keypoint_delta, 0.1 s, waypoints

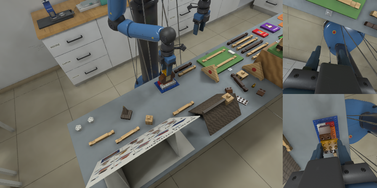R 77 636 629, 0 100 -1, -45 0 89, 41. L 316 599 936, 0 100 0, -79 0 -61, 50. Base. Camera 750, -9 80 59, 99 11 0

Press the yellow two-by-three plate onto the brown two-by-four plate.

R499500499506500494497500510 L501501500 B500499500
